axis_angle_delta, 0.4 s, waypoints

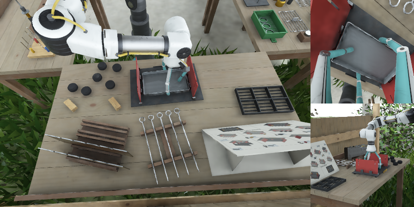R 375 -345 36, -1 0 -100, -85 -53 1, 114, tips 0 -39 200, 72 24 201, -71 24 201. Base. Camera 530 -781 697, -23 38 -89, 89 45 -4

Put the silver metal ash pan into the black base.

position: -0.1 0.0 -0.4; rotation: -0.79 0.48 0.38 0.1; gripper: 11.8; thumb: 0.0 0.0 0.0; index: 0.3 0.2 0.1; middle: -0.4 0.2 0.1
base: 0.0 0.0 0.0
